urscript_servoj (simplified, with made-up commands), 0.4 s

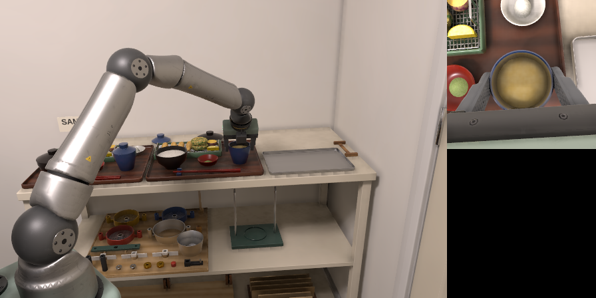R joints -14 39 -20 80 49 49 -75, 719 100 881, 36 38 -85, 73 -69 0, 76. Torso joints 383. Base. Camera -138 -672 1333, 66 65 -37, 69 -72 -4
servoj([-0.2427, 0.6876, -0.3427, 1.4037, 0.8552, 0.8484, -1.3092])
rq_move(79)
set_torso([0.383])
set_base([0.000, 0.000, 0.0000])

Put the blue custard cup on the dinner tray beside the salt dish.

servoj([-0.2416, 0.6898, -0.3410, 1.4041, 0.8564, 0.8462, -1.3111])
rq_move(45)
set_base([0.000, 0.000, 0.0003])
